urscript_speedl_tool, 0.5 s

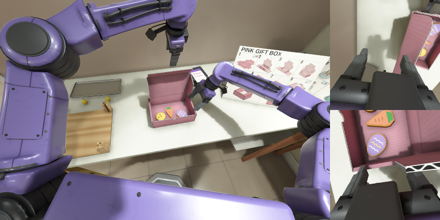R 160 534 409, -43 90 -8, -18 0 98, 80. L 28 308 491, -6 94 34, 17 34 -92, 72. Base. Head 7 56. Camera 618, 0 83 56, 100 0 0

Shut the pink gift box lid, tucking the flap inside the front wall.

speedl(in_tool([0.000, 0.000, 0.000, 0.00, 0.00, 0.00]), a=5) # right
rq_move(38) # right
speedl(in_tool([0.002, -0.004, 0.005, 0.00, 0.00, 0.00]), a=5) # left
rq_move(59) # left
set_base([0.000, 0.000, 0.000])
set_head([0.00, 0.00])
